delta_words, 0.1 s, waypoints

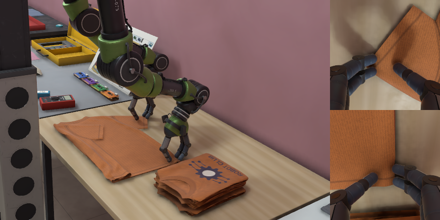R 76 752 1354, 1 100 0, 81 -1 58, 22, tips 0 -20 145, 12 20 147, -12 19 146. L -54 751 1686, 2 100 1, -81 2 -58, 26, tips 0 22 145, 12 -21 147, -12 -20 146. Base. Camera 770, 2 39 92, 100 -6 0

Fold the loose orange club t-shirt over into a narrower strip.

R down 1 away 1 tipaway 0 close 1t500502500i500498500m500499500 L left 1 down 3 close 2t500497499i500503499m500502500 B500500500
